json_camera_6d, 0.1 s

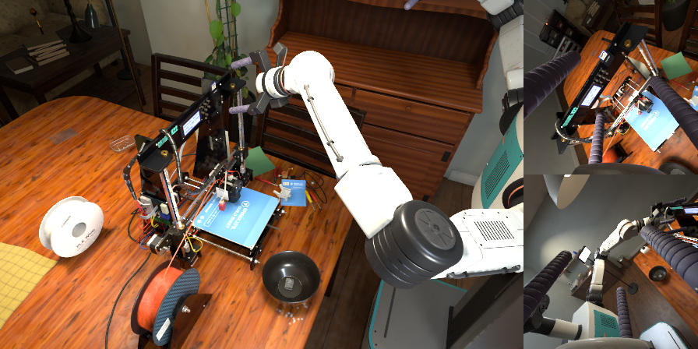R 337 -474 845, -58 62 -53, -81 -42 41, 116. L -46 -222 919, -61 -7 79, 79 1 62, 116. Camera 1003, 0 -71 -70
{"right": {"position": [0.337, -0.474, 0.845], "rotation": [-0.032, -0.666, -0.745, -0.812, -0.417, 0.408], "gripper": 0.116}, "left": {"position": [-0.046, -0.222, 0.919], "rotation": [0.047, -0.998, -0.049, 0.788, 0.007, 0.615], "gripper": 0.116}}

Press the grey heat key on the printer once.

{"done": true}
